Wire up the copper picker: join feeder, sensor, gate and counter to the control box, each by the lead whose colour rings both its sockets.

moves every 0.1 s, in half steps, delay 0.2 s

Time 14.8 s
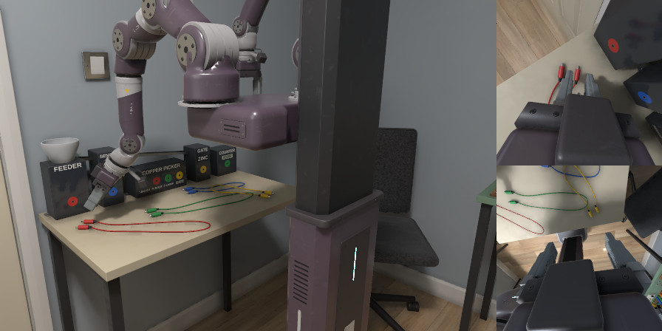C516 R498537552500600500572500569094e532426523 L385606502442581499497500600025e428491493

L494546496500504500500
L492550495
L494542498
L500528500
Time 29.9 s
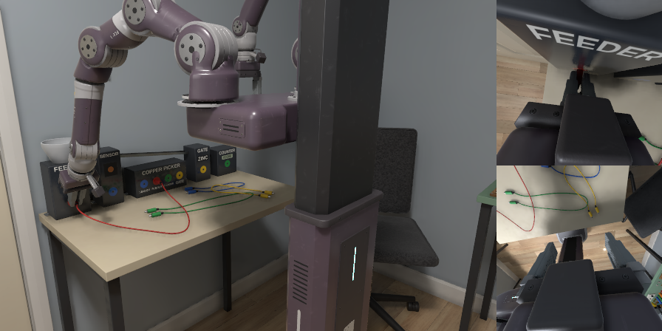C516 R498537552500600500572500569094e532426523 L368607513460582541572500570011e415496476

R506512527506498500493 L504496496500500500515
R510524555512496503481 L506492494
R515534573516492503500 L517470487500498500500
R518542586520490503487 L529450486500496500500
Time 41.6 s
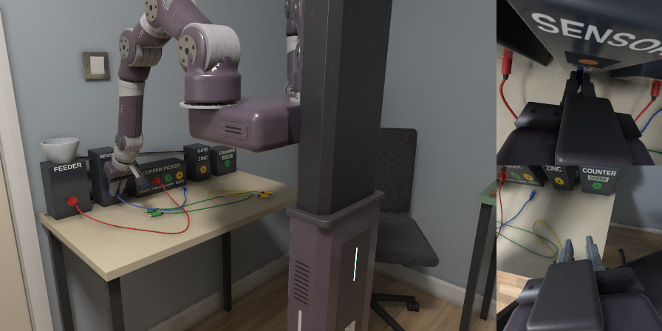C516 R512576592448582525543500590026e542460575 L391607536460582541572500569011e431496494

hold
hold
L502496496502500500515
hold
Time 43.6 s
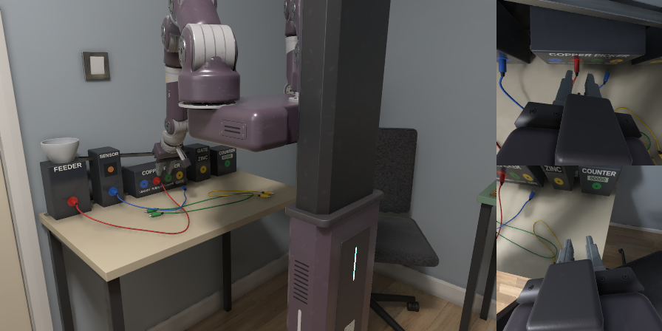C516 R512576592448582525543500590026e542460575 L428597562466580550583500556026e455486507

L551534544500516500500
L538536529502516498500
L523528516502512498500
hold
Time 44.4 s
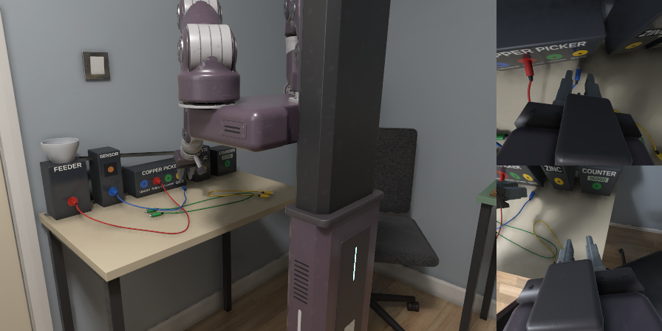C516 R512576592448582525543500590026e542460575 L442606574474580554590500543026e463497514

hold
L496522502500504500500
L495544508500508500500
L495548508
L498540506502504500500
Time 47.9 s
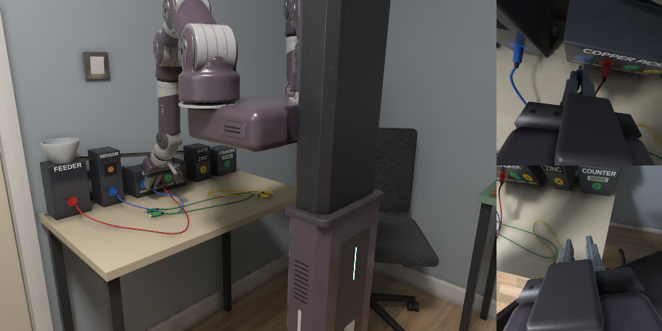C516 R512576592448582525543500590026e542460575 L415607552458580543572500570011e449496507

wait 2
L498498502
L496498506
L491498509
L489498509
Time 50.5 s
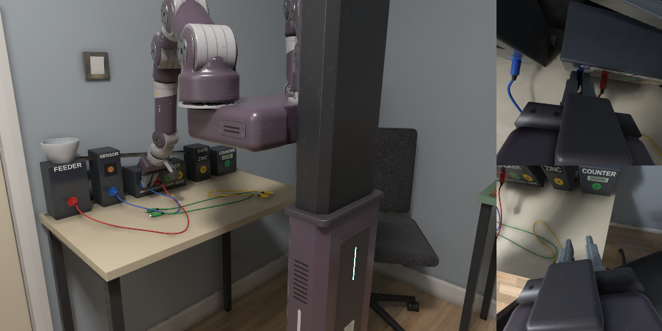C516 R511576592448582525543500590026e542460575 L411607556458580543571500570011e447497508

R501504492500522500500 L504492494
R503506492500530500500 L511472483
R503508492500536498500 L518450469500502500500
R503508490500538498500 L516440447500506500500
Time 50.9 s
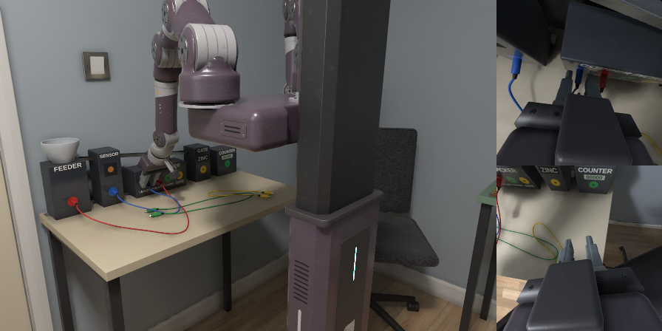C516 R512577591451582529551500586026e541461574 L412606556458580543571500570026e448496507

R503508488502538498500 L507442426500508500500
R503506488502538498500 L493454409500512500500
R503506490500538498500 L483468401498516498500
R503508490500538500500 L480474396498518498500
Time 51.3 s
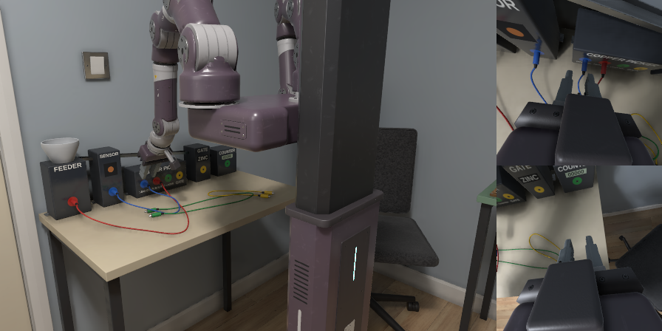C516 R512579590461582542573500568026e533463573 L415595545459580545574500567026e448482501

R503508490500538500500 L480476394498518498500
R505508490500538498500 L482476394498518498500
R505508488500538498500 L482476394498518500500
R505506488500538500500 L480476394498516500500
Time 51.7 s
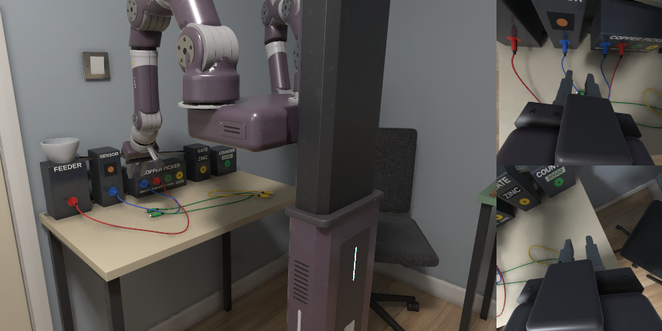C516 R512581588474582551589500545026e523466570 L411588523466581549582500557026e439474486

R505506490500538500500 L480476396498516500500
R505508490500536498500 L484480415498514500500
R503508490500538498500 L489486435498512500500
R505508490500538500500 L495492464
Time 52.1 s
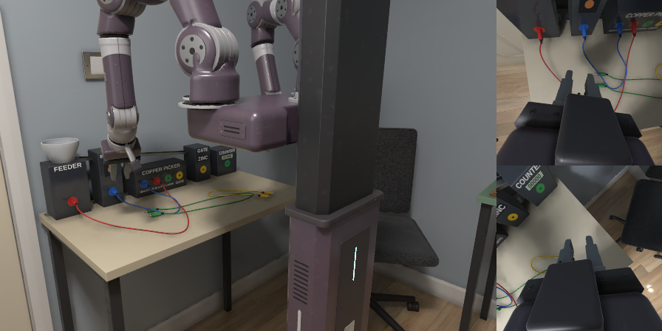C516 R513583586490583555599500517026e512468565 L406583501473581552589500546026e429468467

R505508490500536500500 L499496486
R505510490500538500500 L502498498
R505510488500538500500
R505508488500536500500
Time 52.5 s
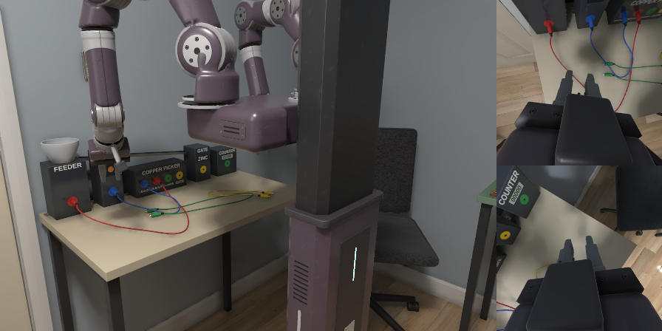C516 R514585584506583556599500489026e502470559 L405581492476582553591500541026e426465459

R507508488500538500500
R505508490500538500500
R505508488500538500500
R505508488500538500500
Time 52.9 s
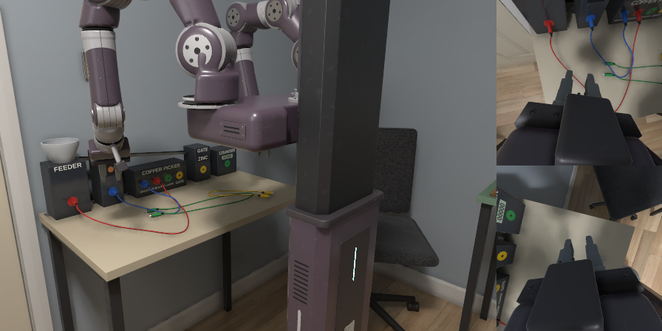C516 R514588582522583552592500460026e496471556 L405581492476582552591500541026e426465459

R505508488500536500500
R505508486498536500500
R505508486498538500500
R503508488500538500500
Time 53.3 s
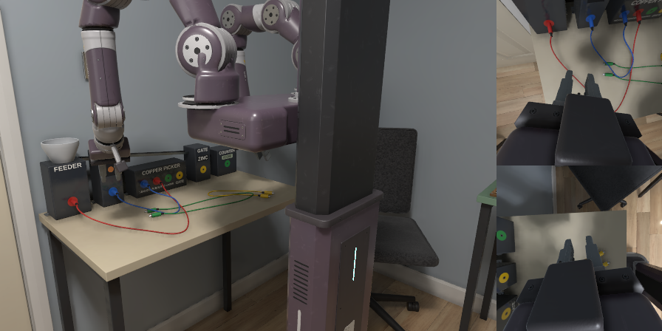C516 R515590579535583543577500436026e492473555 L405581492476582552591500541026e426465459

R503508488500538500500
R503510486500538500500
R505510486500538500500
R505508486500538500500
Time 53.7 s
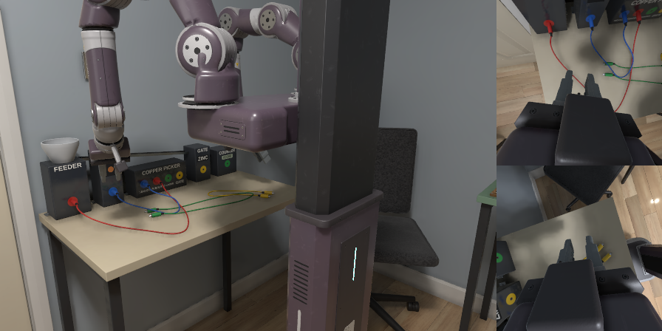C516 R515592577546583531555500417026e490475557 L405581492476582552591500541026e426465459

R505508486500538502500
R503508486500538502500
R501508488500536500500
R503510486500536500500
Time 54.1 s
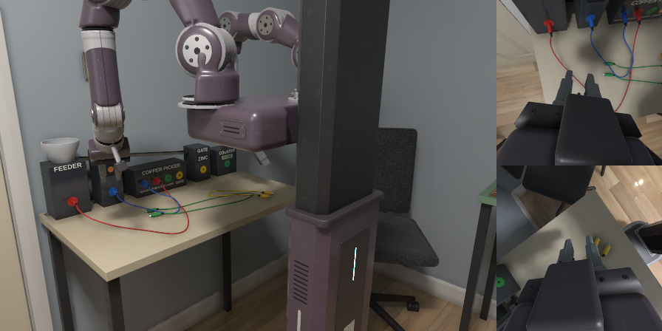C516 R516594574553583516529500404026e490477560 L405581492476582552591500541026e426465459

R503512484500536500500
R504520478500536500500
R502530472500534502500
R502540466500528502500
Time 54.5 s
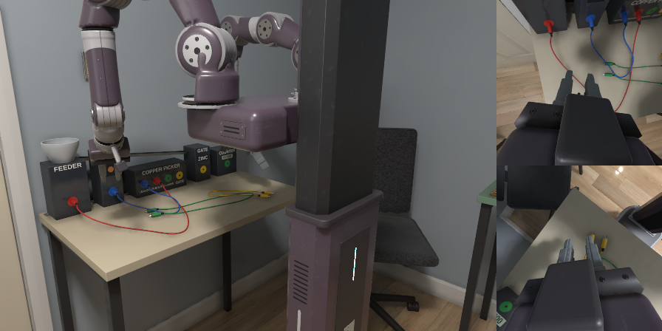C516 R516597571555583501501500400026e491480563 L405581492476582552591500541026e426465459

R500542468500520500500
R502526478500510500500
hold
hold
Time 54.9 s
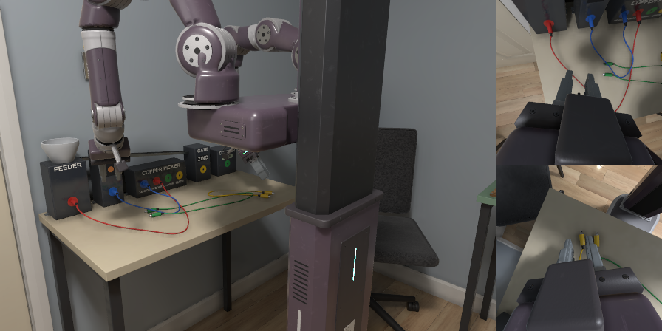C516 R516605565554584489480500402026e490488565 L405581492476582552591500541026e426465459

hold
hold
hold
hold
R504500502 L502498500
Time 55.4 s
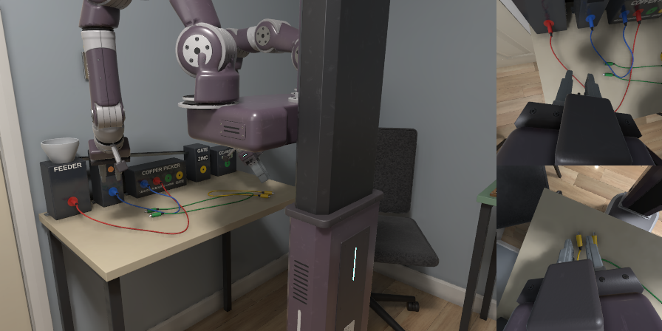C516 R516606564553584489479500402026e490489565 L405581492476582552591500541026e426465459

hold
hold
hold
R502524502
R504548504500498500500
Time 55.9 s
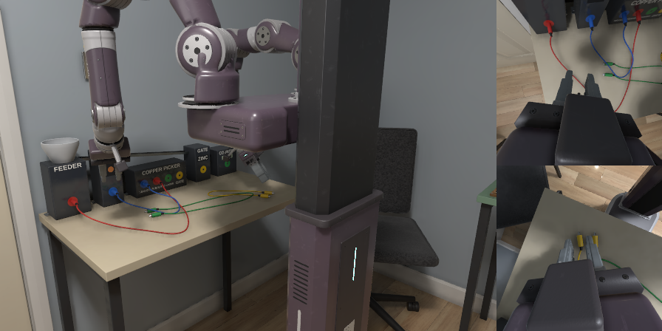C516 R516606564553584489479500402026e491489565 L405581492476582552591500541026e426465459

R508552503 L502498500
R508542501
R506528498
R502516498
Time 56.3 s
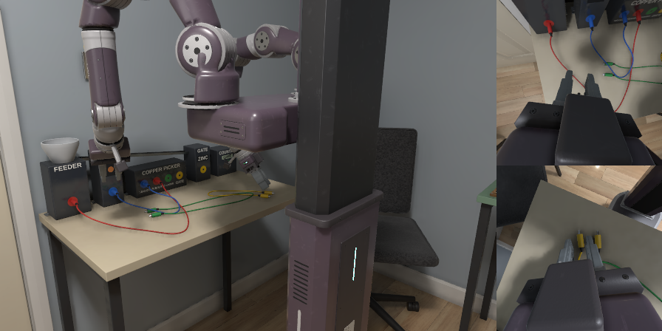C516 R517614565554583489480500402026e491497566 L405581492476582552591500541026e426465459

hold
R500504500500500502474
hold
hold
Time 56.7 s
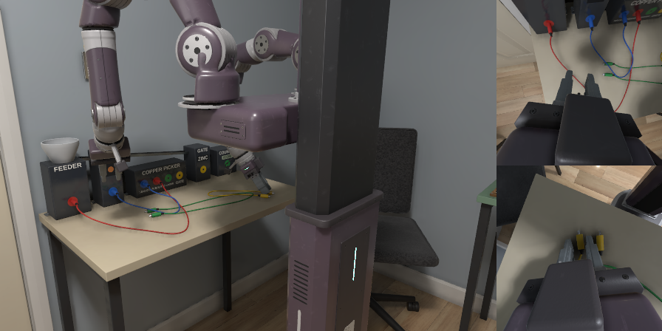C516 R517618565554583489480500402026e491501566 L405581492476582552591500541026e426465459

hold
hold
hold
R502474496500490500500
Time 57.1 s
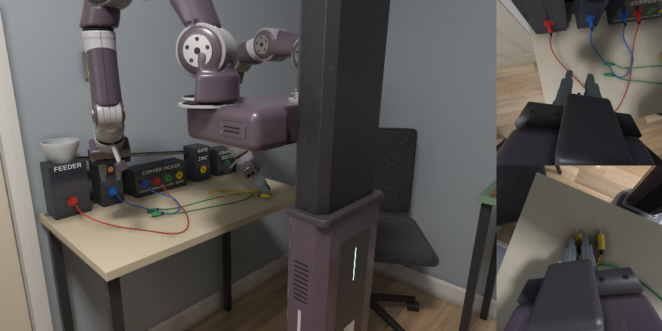C516 R517618565554584489480500402012e491501566 L405581492476582552591500541026e426465459

R502442498500480500500
R498430506500474500500
R491436513498470500500
R484458521498466500500
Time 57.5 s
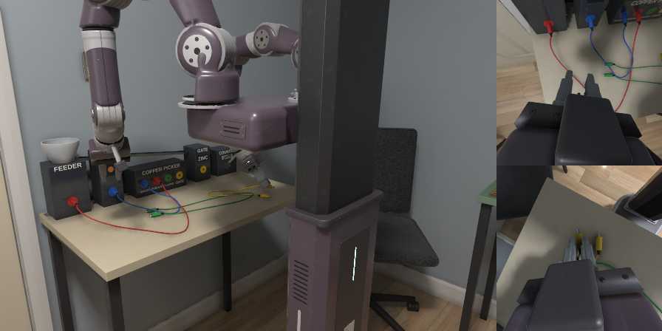C516 R517610565554584495490501401012e490495564 L405581493476582552591500541026e426465459

R480482529500462498500
R475492534500462498500
R471496534500462500500
R472496532502462502500
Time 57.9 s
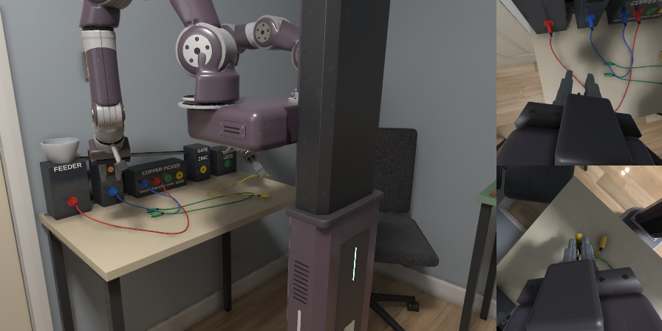C516 R513603570554584509517500401012e488486560 L405581492476582552591500541026e426465459

R474496532502460502500
R474498532500462500500
R472498532500462500500
R470498528500462500500
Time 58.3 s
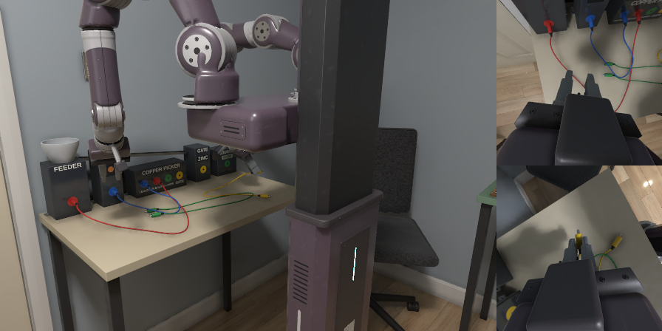C516 R506602578549584524545500411012e486486557 L405581492476582552591500541026e426465459

R470496522500462500500
R469496516500462502500
R465496509500462502500
R464496505500462500500
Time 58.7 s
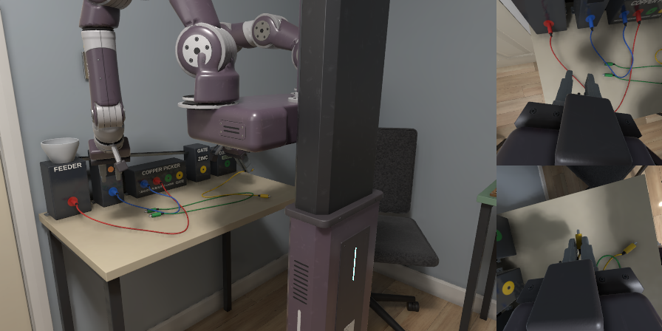C516 R499602584540584537569500427012e484486555 L405581492476582552591500541026e426465459

R464498501500462500500
R462498495500460502500
R461496491500462502500
R459496487500462500500
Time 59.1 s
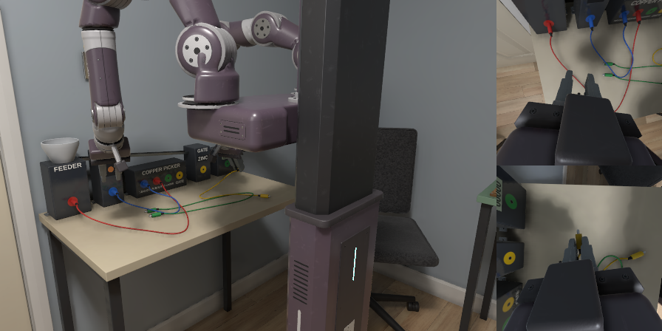C516 R491602584528584547587499450012e483485552 L405581492476582552591500541026e426465459

R459496489500462500500
R461498489500462502500
R461498489500462502500
R459496487498462500500
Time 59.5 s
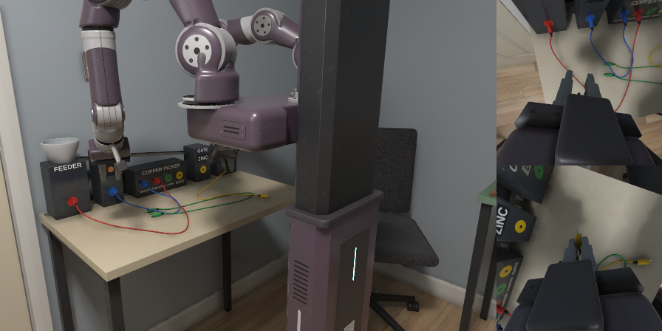C516 R481601582513584554597500478012e481484547 L405581492476582552591500541026e426465459

R459496487498462500500
R461498487500462502500
R459498487500460502500
R459496487500462500500
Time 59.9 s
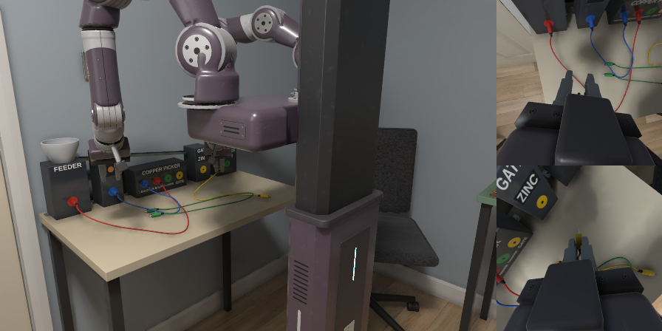C516 R472601579497584554600499507012e480484544 L405581492476582552591500541026e426465459

R459496487500462500500
R459496487498462502500e496498504 Le502500500
R459498487498462502500
R459502489500462500500
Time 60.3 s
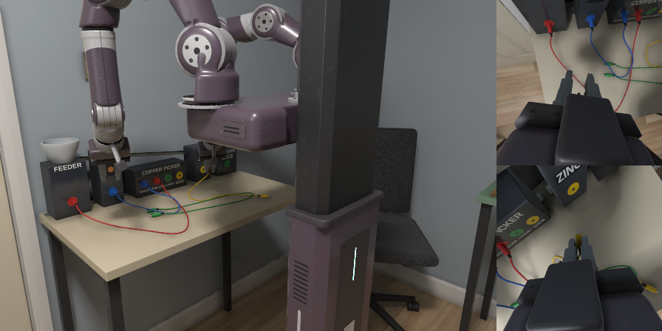C516 R462600576481584551593499536012e480483542 L405581492476582552591500541026e426465459

R457510491500462500500
R450524500498466502500
R447536510498472502500
R457528517500482502500
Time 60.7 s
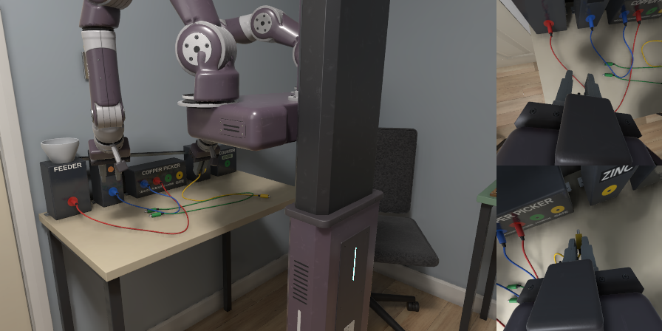C516 R452602574467584544580499561012e480484543 L405581492476582552591500541026e427465459

R466514522500490502500
R476504522
R483498519
R491498511
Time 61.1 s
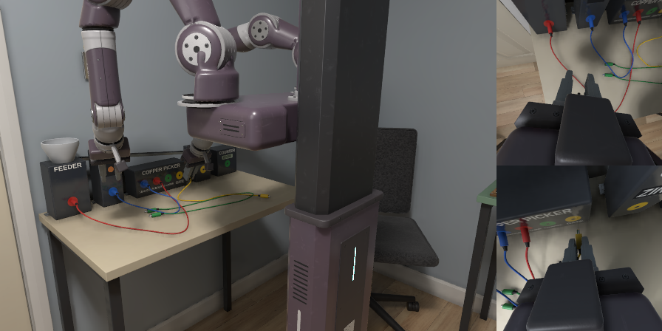C516 R443607578462584539571500570012e479492547 L405581492476582552591500541026e427465459

R498498504500500500500
hold
hold
hold
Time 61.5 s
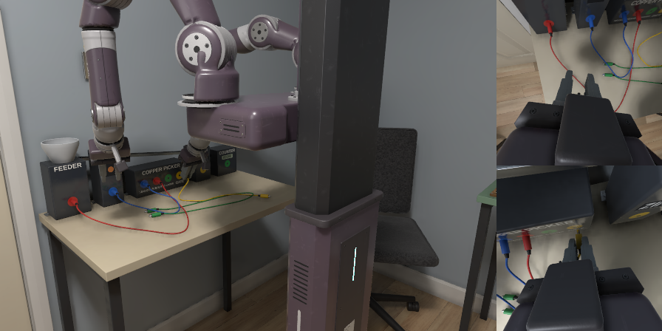C516 R440607580462584539571500570012e479493548 L405581492476582552591500541026e427465459

R500496496
R496496494500498500500
R496496498
hold
R498498504
R496498506
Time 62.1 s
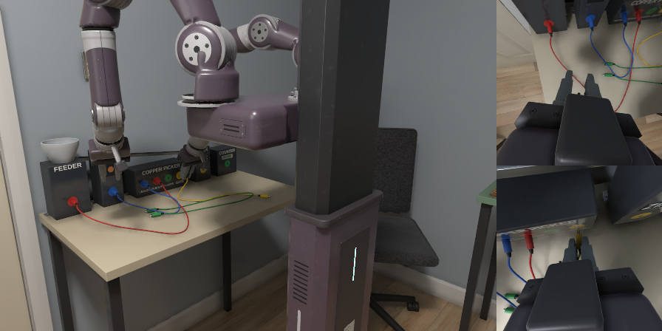C516 R440607579462584539571500571012e479492547 L405581492476582552591500541026e427465459

R493498510
R493498512
R489496513
R483496519
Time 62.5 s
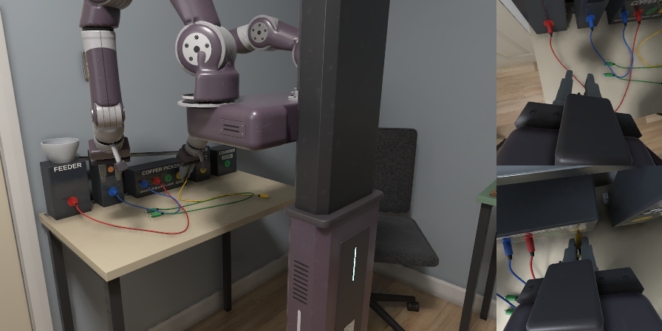C516 R438607580462584539571500571012e479493548 L405581492476582552591500541026e427465459

R480496523
R476496524
R480494521
hold
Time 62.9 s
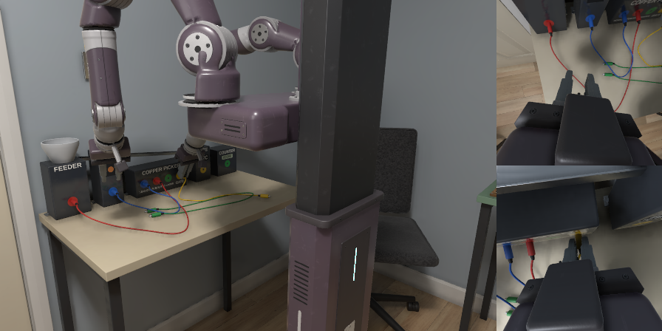C516 R437607582463585537571500571012e479493549 L405581492476582552591500541026e427465459

hold
R489496513
R496496506
R500496500
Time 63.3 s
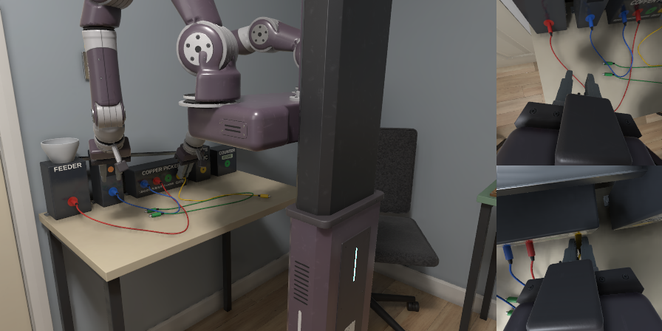C516 R437607582464586537571499571012e479493549 L405581492476582553591500541026e427465459

R504496496
hold
L504496498500500500500
hold
